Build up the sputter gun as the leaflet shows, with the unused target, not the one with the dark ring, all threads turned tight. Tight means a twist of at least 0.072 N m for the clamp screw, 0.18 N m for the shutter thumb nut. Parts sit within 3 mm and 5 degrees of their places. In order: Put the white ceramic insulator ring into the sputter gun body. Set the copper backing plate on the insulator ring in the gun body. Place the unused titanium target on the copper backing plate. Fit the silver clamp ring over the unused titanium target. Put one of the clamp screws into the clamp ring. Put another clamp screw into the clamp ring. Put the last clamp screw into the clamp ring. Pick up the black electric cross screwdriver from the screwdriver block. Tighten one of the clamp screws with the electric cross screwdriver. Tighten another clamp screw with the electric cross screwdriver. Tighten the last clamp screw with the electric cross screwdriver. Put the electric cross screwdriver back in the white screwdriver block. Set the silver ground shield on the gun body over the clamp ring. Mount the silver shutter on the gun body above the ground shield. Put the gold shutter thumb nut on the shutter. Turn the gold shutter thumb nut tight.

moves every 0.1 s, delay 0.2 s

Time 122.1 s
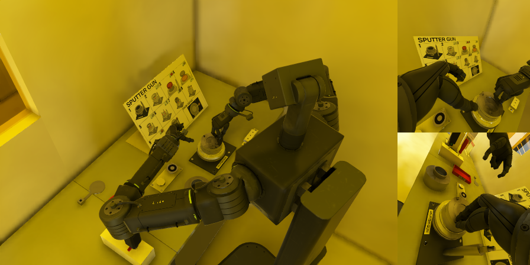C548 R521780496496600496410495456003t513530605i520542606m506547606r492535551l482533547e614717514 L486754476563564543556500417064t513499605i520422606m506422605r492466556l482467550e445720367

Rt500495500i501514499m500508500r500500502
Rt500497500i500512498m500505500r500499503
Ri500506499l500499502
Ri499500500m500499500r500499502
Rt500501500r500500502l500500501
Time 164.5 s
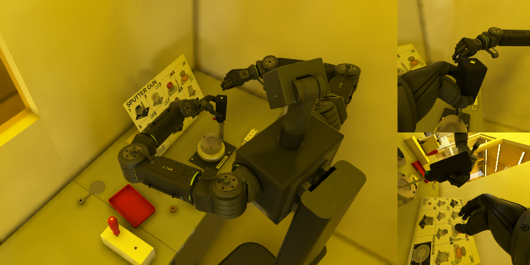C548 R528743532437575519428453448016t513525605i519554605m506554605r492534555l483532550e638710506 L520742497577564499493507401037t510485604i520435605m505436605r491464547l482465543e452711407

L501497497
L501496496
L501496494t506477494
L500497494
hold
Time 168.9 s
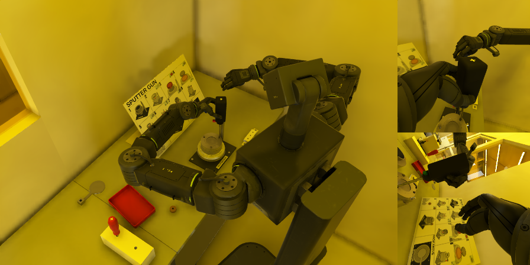C548 R528743532437575519428453448016t513525605i519554605m506554605r492534555l483532550e637710506 L520745497577564499493508401036t514485605i521435605m505436605r491464547l482465543e452713407

L500504498
hold
hold
L501504498t500469489
hold
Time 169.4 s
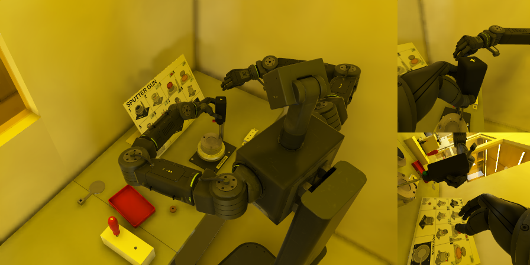C548 R528743532437575519428453448016t513525605i519554605m506554605r492534555l483532550e637710506 L520745497577564499493508401036t514485605i521435605m505436605r491464547l482465543e452714406

hold
L500504498
hold
hold
hold
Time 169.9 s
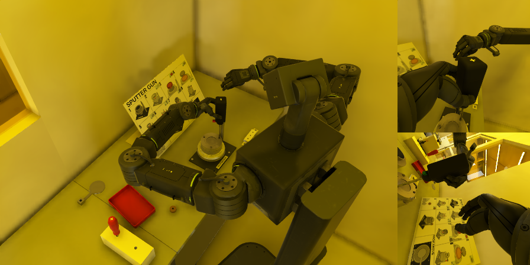C548 R528743532437575519428453448016t513525605i519554605m506554605r492534555l483532550e637710506 L520745497577564499493508401036t514484604i521435605m505436605r491464547l482465543e452714407

hold
hold
L500503497500501501500t498469489m500511497
hold
Lt495468489m500509498
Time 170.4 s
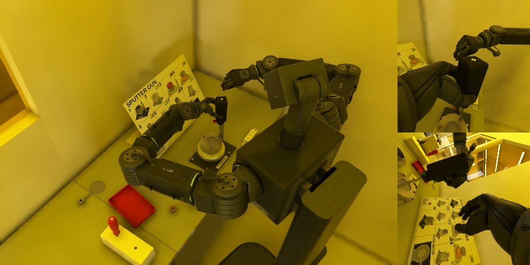C548 R528743532437575519428453448016t513525605i519554605m506554605r492534555l483532550e637710506 L520745497577564500494508401036t517485605i520435605m505438604r491464547l482465543e452714406

hold
Lt492468489i499519496m500508499
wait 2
L499503497
Lt491468489
hold
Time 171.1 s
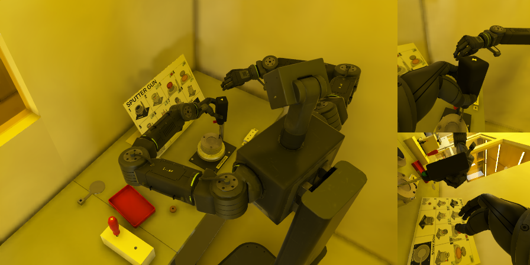C548 R528743532437575519428453448016t513525605i519554605m506554605r492534555l483532550e637710506 L520745497577564502495509401036t518486605i520435605m506438604r491464547l482465543e452713406

hold
Lt490468489
hold
hold
Lt489467488m500508499
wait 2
L500500497t488470489i499516497m500507499
L500496497t488471490m501506499
L500493497t488473491i499515498m501506500e500495502
L500491498499502501500t489474492m501505500
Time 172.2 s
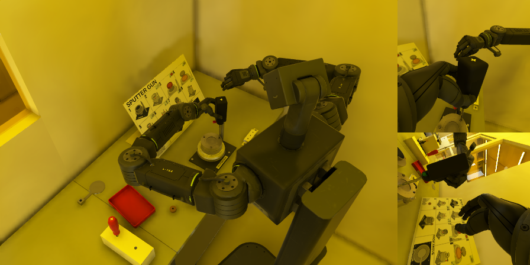C548 R528743532437575519428453448016t513525605i519554605m506554605r492534555l483532550e637710506 L520745497577564501495508400037t515486605i520435605m506438604r491464547l482465543e452713406

L500492497500499501500
L499492497500494501500t491474492
L499494496501489501500
L498494495501486501500t493475493i501514498e498453502
L499495494501486500500e499465501
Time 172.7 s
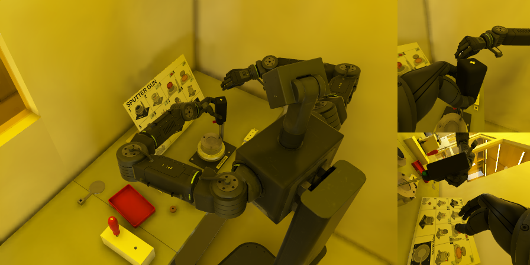C548 R528743532437575519428453448016t513525605i519554605m506554605r492534555l483532550e638710506 L520744497576564504500507400038t511487605i519436605m506437605r491464547l482465543e451708406

Re498501501 L501495494501487499500t496476493e497497495
L502495494501489499500i500513497e496525490
L502495495502491500500t500476494e498528492
L500493497502493500500e499521494
L500487498t504477494m499508497e499505497
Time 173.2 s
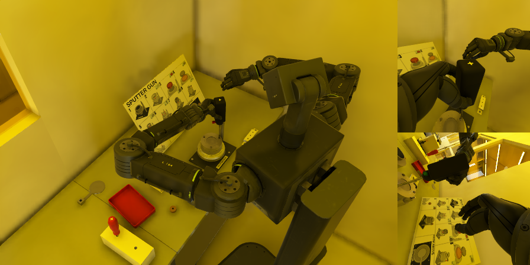C548 R528743532437575519428453448016t513525605i519554605m506554605r492534555l483532550e637710506 L519744496574564519520506402037t505486604i520436606m507436606r491464547l482465543e449701405

L494487496501497500500t506477494e498495496
L481491494501497500500t512478496
L464498489501495500500
L448503483501494500500t512477495m498509498
L438505476501492501500
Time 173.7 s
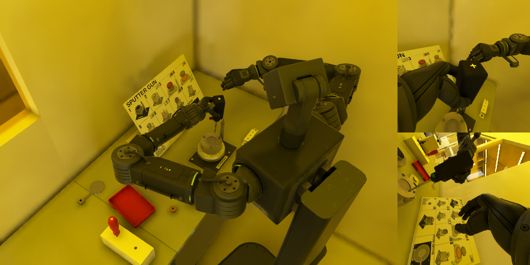C548 R528743532437575519428453448016t513525605i519554605m506554605r492534555l483532550e638710506 L516740496572564525527508404036t504485603i521437605m507435605r491464547l482465543e448705402

L435505470500491500500e487483452
L437505464500490500500e489483448
L441504459500491500500t508476494i498513497
L445505454500491501500
L449505449500491501500
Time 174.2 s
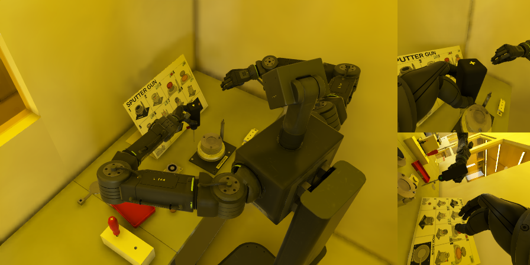C548 R528743532437575519428453448016t513525605i519554605m506554605r492534555l483532550e638710506 L491742485569564534538508408037t509486604i521436605m506436605r491464547l482465543e443700383

L453505445500491501500
L458505444500491500500
Re498501502 L462505443500491500500e512487444
L466505441500491500500e518507436
L469505438500491500500e525522429
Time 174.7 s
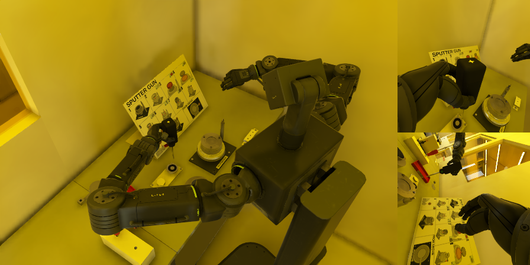C548 R528743532437575519428453448016t513525605i519554605m506554605r492534555l483532550e638710506 L470744465563564544550509414037t512486604i520435605m506436605r491464547l482465543e443694358

L472504434500491500500
L475504431500492500500
L477504430500492500500
L479504429500492500500
L482504429499491500500
